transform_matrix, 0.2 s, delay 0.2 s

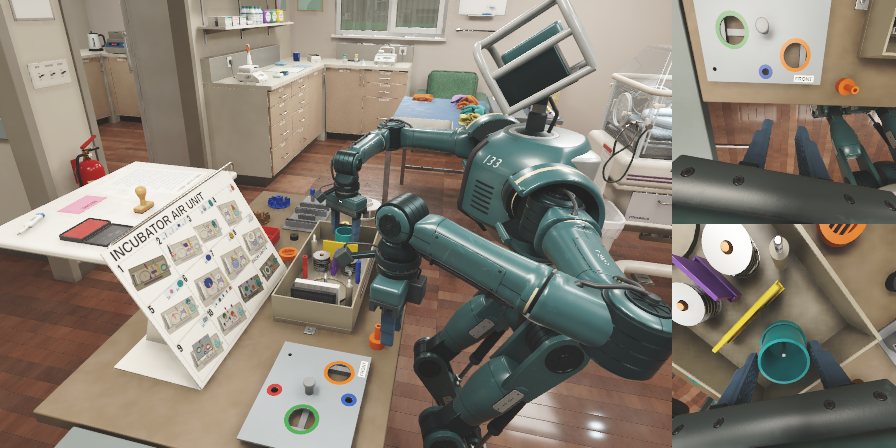R 437 -110 64, 0 0 -100, 78 -62 0, 62. L 327 390 154, 0 -1 -100, -34 -94 1, 30. Base. Camera 377 952 630, 7 -89 -45, -100 -9 2
right matrix: 0.624 0.781 -0.002 0.437 0.781 -0.624 0.001 -0.110 0.000 -0.002 -1.000 0.064; gripper: 0.062
left matrix: 0.941 -0.338 0.000 0.327 -0.338 -0.941 -0.007 0.390 0.002 0.006 -1.000 0.154; gripper: 0.030
base: 0.000 0.000 0.000

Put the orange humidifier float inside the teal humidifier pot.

right matrix: 0.648 0.762 -0.002 0.431 0.762 -0.648 0.001 -0.126 -0.001 -0.002 -1.000 0.098
left matrix: 0.963 -0.269 0.000 0.333 -0.269 -0.963 -0.007 0.340 0.002 0.006 -1.000 0.145
